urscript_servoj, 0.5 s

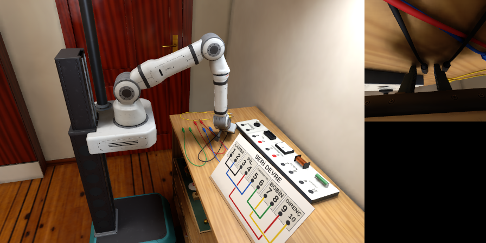R joints 4 59 114 121 42 8, 603 86 16, 46 54 -70, -76 65 0, 32. Torso joints 574. Base. Camera 85 -1037 817, 18 83 -53, 98 -20 2
servoj([0.0774, 1.0329, 1.9974, 2.1038, 0.7291, 0.1410])
rq_move(180)
set_torso([0.574])
set_base([0.000, 0.000, 0.0000])

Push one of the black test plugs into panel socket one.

servoj([0.0782, 1.0318, 1.9966, 2.1009, 0.7253, 0.1446])
rq_move(254)
set_base([0.000, 0.000, -0.0001])
